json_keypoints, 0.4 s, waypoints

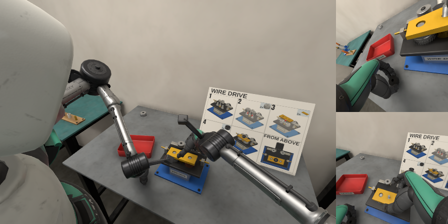R 451 79 151, -19 52 -83, 94 35 1, 43, tips 15 7 125, 15 87 126, 6 44 75, -10 41 66, -21 39 60. L 313 166 19, -1 -2 -100, -49 -87 2, 22, tips 15 -28 124, 24 -65 125, 6 -65 125, -10 -43 56, -22 -41 51. Base. Camera 119 -194 569, 58 62 -52, 73 -69 -2
{"right": {"points": [473.3, 16.0, 250.5, 421.3, 68.1, 150.6, 480.7, 89.9, 151.1], "thumb": [15.3, 6.9, 124.9], "index": [15.2, 86.7, 125.7], "middle": [6.1, 43.5, 74.7], "ring": [-9.7, 40.7, 66.2], "little": [-21.4, 39.3, 59.5]}, "left": {"points": [314.3, 167.8, 139.4, 302.2, 147.2, 20.0, 323.0, 184.0, 19.0], "thumb": [15.3, -27.6, 123.7], "index": [23.6, -64.6, 124.9], "middle": [5.7, -65.3, 124.9], "ring": [-9.9, -42.7, 56.2], "little": [-21.8, -41.3, 50.7]}, "base": [0.0, 0.0, 0.000]}

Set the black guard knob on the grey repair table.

{"right": {"points": [470.0, 16.8, 218.8, 419.9, 69.5, 118.9, 475.7, 90.0, 119.4], "thumb": [15.3, 8.9, 124.9], "index": [15.2, 82.7, 125.7], "middle": [6.1, 43.5, 74.8], "ring": [-9.7, 40.7, 65.8], "little": [-21.2, 39.3, 59.4]}, "left": {"points": [314.5, 167.8, 140.1, 302.0, 146.6, 20.7, 323.5, 184.6, 19.7], "thumb": [15.5, -26.3, 123.8], "index": [23.8, -65.6, 124.9], "middle": [5.8, -66.5, 125.0], "ring": [-10.1, -42.5, 56.1], "little": [-21.2, -41.0, 50.9]}}
